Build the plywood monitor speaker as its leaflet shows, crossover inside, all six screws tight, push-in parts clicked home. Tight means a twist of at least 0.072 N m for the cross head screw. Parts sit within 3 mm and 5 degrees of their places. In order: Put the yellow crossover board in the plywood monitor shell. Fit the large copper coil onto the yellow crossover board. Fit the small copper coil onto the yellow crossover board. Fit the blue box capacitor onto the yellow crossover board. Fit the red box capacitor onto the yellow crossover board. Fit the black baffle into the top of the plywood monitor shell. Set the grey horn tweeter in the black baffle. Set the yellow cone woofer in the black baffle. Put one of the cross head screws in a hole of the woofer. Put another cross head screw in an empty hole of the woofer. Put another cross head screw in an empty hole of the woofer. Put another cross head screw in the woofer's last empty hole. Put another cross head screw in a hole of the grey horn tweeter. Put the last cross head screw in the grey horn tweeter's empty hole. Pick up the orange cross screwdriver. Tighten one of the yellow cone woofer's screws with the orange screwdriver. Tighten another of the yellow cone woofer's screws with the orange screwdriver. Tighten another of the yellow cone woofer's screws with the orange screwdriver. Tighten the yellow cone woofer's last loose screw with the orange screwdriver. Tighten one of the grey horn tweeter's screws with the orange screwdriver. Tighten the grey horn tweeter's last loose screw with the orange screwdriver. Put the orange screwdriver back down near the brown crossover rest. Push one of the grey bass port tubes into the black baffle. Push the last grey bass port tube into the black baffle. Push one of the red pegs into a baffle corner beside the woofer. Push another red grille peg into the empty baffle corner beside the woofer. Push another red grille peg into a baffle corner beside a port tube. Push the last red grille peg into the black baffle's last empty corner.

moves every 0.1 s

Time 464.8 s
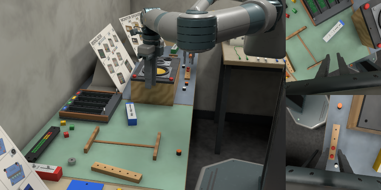C525 R570651689500600500401500515032e617555754 L513623540500600500548500588026e542548460

R501517501
R502524501e494511497
R502525501
R501522501
R501517500
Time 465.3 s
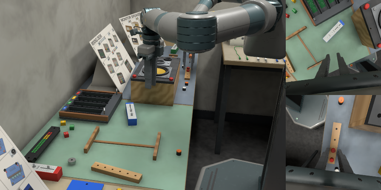C525 R570660690500600500401500515032e616560754 L513623540500600500548500588026e542548460

R501510500
hold
hold
R501499500500500500468
hold
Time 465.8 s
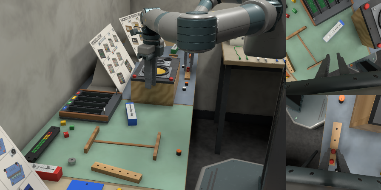C525 R570662690500600500401500515017e615561753 L513623540500600500548500588026e542548460

hold
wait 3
R501490500
R501479500
R500464499
R498453499
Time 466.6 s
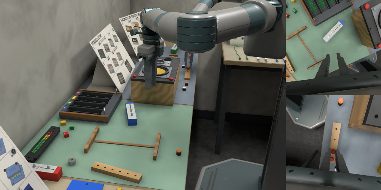C525 R570656690499600500401500515016e617558754 L513623540500600500548500588026e542548460

R492442497e498467500 Le499499501
R485436496e492463497
R472437492e479462491
R460444489e469467486
R448456486500501500500e458473480
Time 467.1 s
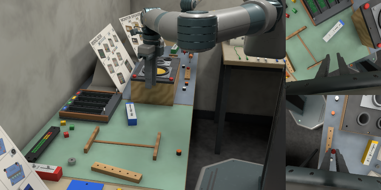C525 R561631687500600500401500515016e612544752 L514623540500600500548500588026e542548460

R440468484500501500500
R434481482
R431491481
R430498481500501501500
R431502482e448503463
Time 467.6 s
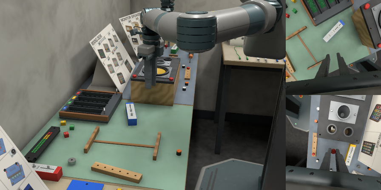C525 R536623680501600500401501516016e590539739 L513623539500600500548500588026e542548460

R435507484
R442512486
R458517490
R473518494501501502500
R488514498
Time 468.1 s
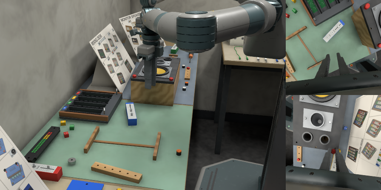C525 R510628672501600500401501517016e574543726 L513623539500600500548500588026e542548460

hold
hold
hold
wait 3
R502500501
hold
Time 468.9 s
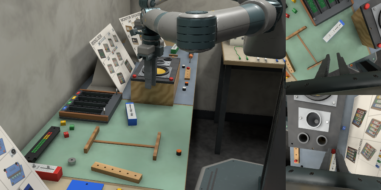C525 R509629672500600500401500517016e574544725 L513623539500600500548500588026e543548460

hold
R503500501
R503502502
R503506502
R502509501
hold
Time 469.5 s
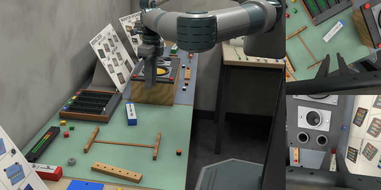C525 R510632672500600500402500517016e574545725 L513623539500600500548500588026e543548460

R501503500
hold
hold
R501499500
R501497500
R501496500
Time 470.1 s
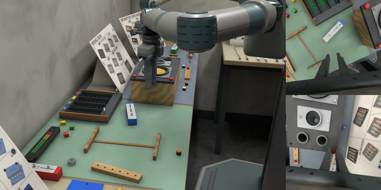C525 R509632672500600500402500517016e574545725 L513623539500600500548500588026e542548460

R501497500
R501500500
R501504500
R501504500
hold
